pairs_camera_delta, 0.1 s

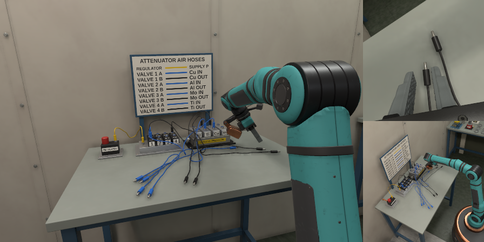R 363 82 967, 58 81 10, -16 24 -96, 24. Camera 380, -4 -97 -24

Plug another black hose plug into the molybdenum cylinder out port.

position x=+3 y=+37 z=+10 rotation rx=+0.1 ry=+5.1 rz=+0.1
